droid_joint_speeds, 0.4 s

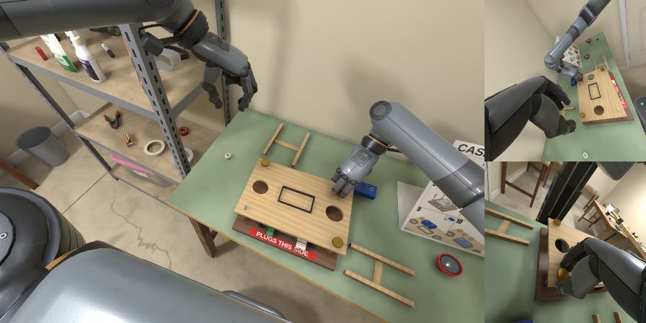R joints 52 40 -51 76 99 -101 -105, 530 -158 928, -1 -1 -100, -84 54 0, 29, tips 17 24 123, 26 70 125, 6 70 124, -13 40 67. L joints 86 98 -70 128 126 -56 -25, 469 177 1198, 0 0 -100, -34 94 0, 32, tips 17 -22 123, 26 -71 125, 6 -71 125, -13 -40 66. Torso joints 747. Base. Camera 119 24 1494, 57 20 -80, 34 -94 0

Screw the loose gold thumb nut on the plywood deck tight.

[-0.01, 0.01, 0.00, 0.01, 0.00, 0.00, 0.00, 0.80, 0.000, 0.010, 0.000, -0.002, -0.015, -0.003, 0.000, -0.016, 0.001, 0.000, 0.000, 0.000, 0.00, 0.00, 0.00, 0.01, 0.00, 0.00, 0.00, 0.66, 0.000, 0.000, 0.000, 0.000, 0.000, 0.000, 0.000, 0.000, 0.000, 0.000, 0.000, 0.000, 0.000, 0.000, 0.000, 0.000]
